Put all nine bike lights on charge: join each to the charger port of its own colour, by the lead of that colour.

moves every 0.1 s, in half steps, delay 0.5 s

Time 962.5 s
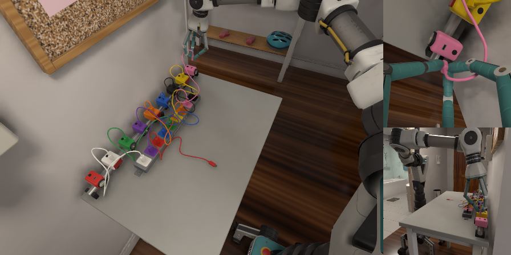C552 R495640465481598510414479547001t500489697i503504695m497504696e585559405

R497512492495502497500e469506494
Re480514499
hold
hold
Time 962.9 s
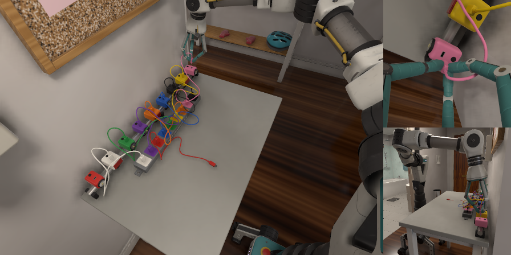C552 R493642462484598507414482548001t500489697i503504695m497504695e582560405

hold
hold
hold
R501496496500500498500
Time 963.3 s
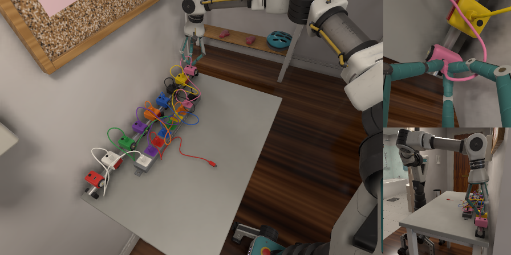C552 R493645461486599503415486550001t500489697i503504695m497504695e578560404

hold
R501498496
R502498498500500498500
R502500498
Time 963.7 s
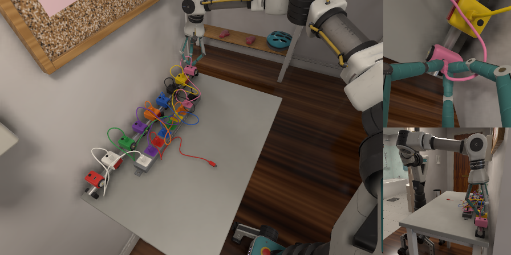C552 R493646461486599503415486550001t500489697i503503695m497504695e578560404

R502500498500500498500
R502500498
R502502500
hold
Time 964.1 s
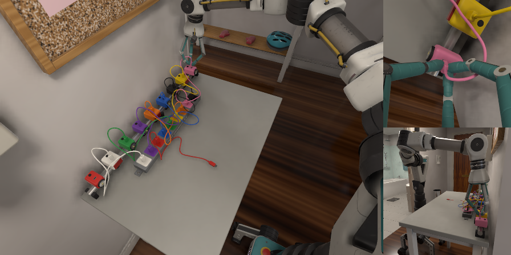C552 R493646461487599503414487550001t500489697i503503695m497504695e577560404

R502502498
hold
hold
R502500498
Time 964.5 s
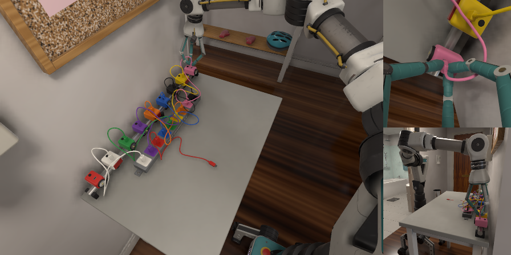C552 R493646461488599503414488550001t500489697i503503695m497504695e576561403

R502498498
R502496498
hold
hold
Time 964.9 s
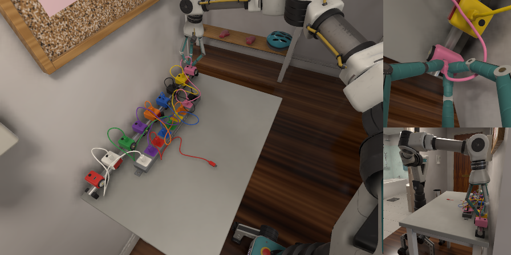C552 R493646461488599502414489550001t500489697i503503695m497504695e575561403

hold
R502498498
hold
R501500496
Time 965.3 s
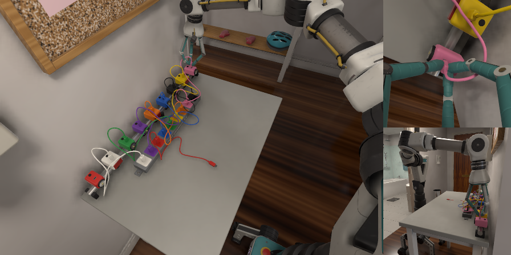C552 R493646461488599502414489550001t500489697i503503695m497504695e575561403

R501502496
hold
hold
R502502498
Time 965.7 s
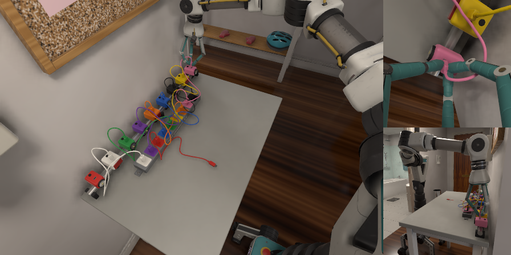C552 R493646461488599502414489550001t500489697i503503695m497504695e575561403

hold
hold
R501504496
hold
